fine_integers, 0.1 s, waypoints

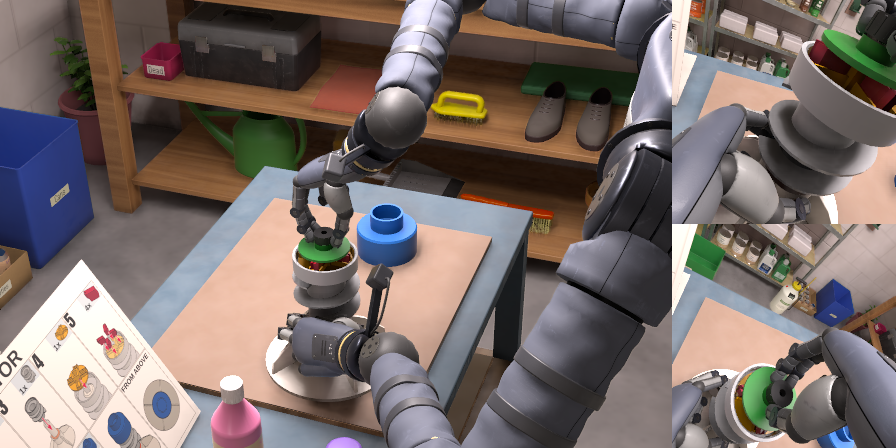R 493 10 224, 0 1 -100, 96 -27 0, 20, tips 14 28 124, 24 63 125, 7 64 125, -10 43 56, -22 42 51. L 491 15 73, 18 -83 -53, -98 -21 0, 59, tips 16 -11 124, 24 -85 125, 7 -85 125, -10 -43 56, -22 -42 51. Base. Camera 17 1151 1040, 31 -78 -54, -94 -35 -4
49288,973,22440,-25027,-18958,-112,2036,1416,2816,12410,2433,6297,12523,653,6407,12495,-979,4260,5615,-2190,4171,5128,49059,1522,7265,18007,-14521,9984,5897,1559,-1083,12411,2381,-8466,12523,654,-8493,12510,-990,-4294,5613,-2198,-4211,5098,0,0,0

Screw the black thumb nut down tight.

49395,969,22427,-24868,-19268,-15,571,1465,2961,12360,2433,6247,12471,645,6357,12445,-986,4277,5584,-2123,4087,5205,49007,1496,7127,18019,-14516,9958,4456,1570,-4269,11738,2221,-6762,12333,541,-6756,12128,-1000,-4318,5609,-2150,-4169,5127,-16,1,9
